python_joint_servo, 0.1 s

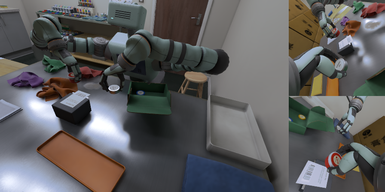R joints 104 68 -47 108 135 -90 25, 513 -96 197, 0 0 -100, 34 94 0, 41, tips 13 12 104, 18 66 105, 4 65 105. L joints 123 75 -73 108 140 -73 13, 513 94 197, 0 0 -100, -34 94 0, 37, tips 13 -13 105, 18 -63 105, 4 -62 105. Torso joints 95. Base. Camera 905 357 509, -76 -26 -59, -37 93 7
right.servo_j([1.820, 1.193, -0.828, 1.881, 2.361, -1.575, 0.438])
right.gripper.move(0.041)
right.move_thumb(0.013, 0.012, 0.104)
right.move_index(0.018, 0.066, 0.105)
right.move_middle(0.004, 0.065, 0.105)
left.servo_j([2.144, 1.309, -1.282, 1.894, 2.439, -1.282, 0.229])
left.gripper.move(0.037)
left.move_thumb(0.013, -0.013, 0.105)
left.move_index(0.018, -0.063, 0.105)
left.move_middle(0.004, -0.062, 0.105)
torso.move(0.095)
base.move(0.000, 0.000, 0.000)

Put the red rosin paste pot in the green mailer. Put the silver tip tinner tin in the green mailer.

right.servo_j([1.830, 1.200, -0.826, 1.901, 2.362, -1.573, 0.455])
right.gripper.move(0.026)
right.move_thumb(0.014, 0.026, 0.102)
right.move_index(0.017, 0.056, 0.104)
right.move_middle(0.004, 0.059, 0.104)
left.servo_j([2.152, 1.325, -1.278, 1.917, 2.439, -1.280, 0.240])
left.gripper.move(0.023)
left.move_thumb(0.014, -0.027, 0.103)
left.move_index(0.017, -0.054, 0.104)
left.move_middle(0.003, -0.057, 0.104)
base.move(-0.020, 0.002, 0.040)
